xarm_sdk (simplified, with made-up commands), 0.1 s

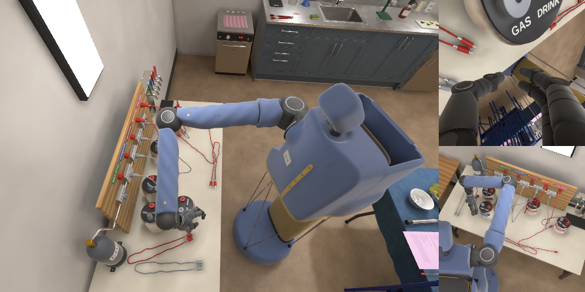R 588 -16 196, -51 -11 -85, -67 -57 48, 28, tips 0 -26 176, 15 24 178, -15 24 178. Base. Camera 657 349 1460, -21 -53 -82, -95 29 6
arm.set_servo_cartesian([588.1, -16.5, 196.5, 150.6, 12.5, -56.3])
arm.set_gripper_position(154)
arm.move_thumb(0.0, -26.0, 176.3)
arm.move_index(15.2, 23.8, 178.2)
arm.move_middle(-15.2, 24.4, 177.9)
base.move(0.0, 0.0, 0.0)

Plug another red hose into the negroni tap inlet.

arm.set_servo_cartesian([617.6, 11.3, 156.4, 160.7, 10.4, -37.6])
arm.set_gripper_position(153)
arm.move_thumb(0.0, -25.3, 176.0)
arm.move_index(15.2, 24.6, 178.0)
arm.move_middle(-15.2, 24.9, 177.8)
base.move(0.0, 0.1, 0.0)
